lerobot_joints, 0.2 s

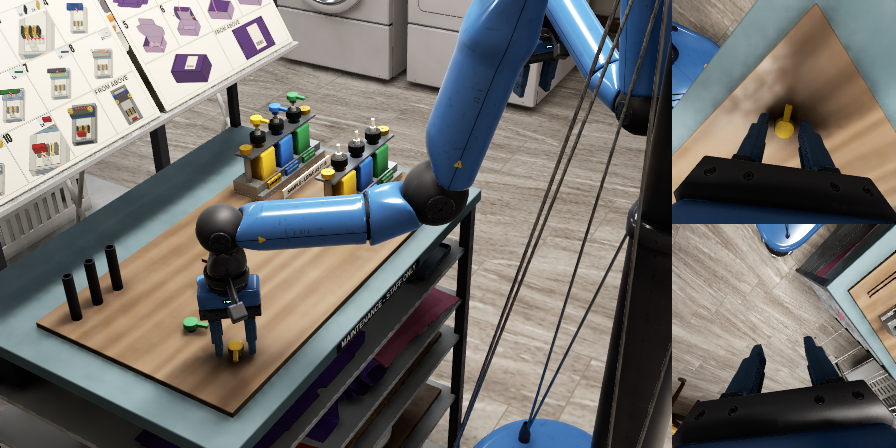R joints 28 -18 139 0 -112 0, 300 -336 205, 14 -8 -99, 48 88 -1, 53. L joints 42 9 80 0 -89 -89, 388 490 32, 0 0 -100, 73 68 0, 42. Torso joints 844. Base. Camera -419 1220 941, 53 -66 -54, -79 -61 -3
{"right_j1.pos": 28.4, "right_j2.pos": -17.7, "right_j3.pos": 139.1, "right_j4.pos": -0.4, "right_j5.pos": -112.3, "right_j6.pos": 0.2, "right_grip.pos": 56, "left_j1.pos": 41.6, "left_j2.pos": 9.4, "left_j3.pos": 79.8, "left_j4.pos": -0.1, "left_j5.pos": -89.5, "left_j6.pos": -88.6, "left_grip.pos": 44, "t1.pos": 844.1, "forward.pos": 0.0, "left.pos": 0.0, "turn_left.pos": 0.0}

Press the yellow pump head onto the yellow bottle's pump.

{"right_j1.pos": 28.4, "right_j2.pos": -17.7, "right_j3.pos": 139.2, "right_j4.pos": -0.4, "right_j5.pos": -112.3, "right_j6.pos": 0.2, "right_grip.pos": 56, "left_j1.pos": 41.6, "left_j2.pos": 9.5, "left_j3.pos": 78.8, "left_j4.pos": 0.0, "left_j5.pos": -88.4, "left_j6.pos": -88.6, "left_grip.pos": 44, "t1.pos": 844.2, "forward.pos": 0.1, "left.pos": -0.1, "turn_left.pos": 0.0}
